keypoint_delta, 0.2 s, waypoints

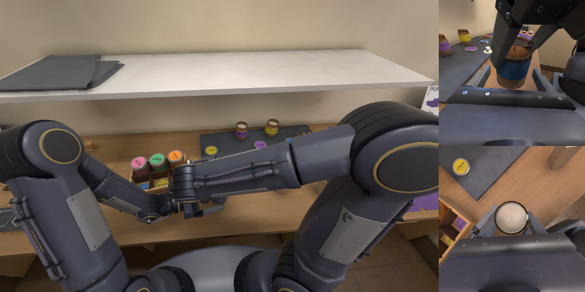R -3 492 267, 27 87 42, 84 0 -54, 65. L -10 531 267, 95 14 28, 28 0 -96, 93. Base. Head -8 46. Camera 635, 0 73 69, 100 0 0

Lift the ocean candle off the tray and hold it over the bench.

R485506495507499497491499508 L499500500491500531510498468 B500500500 E501500
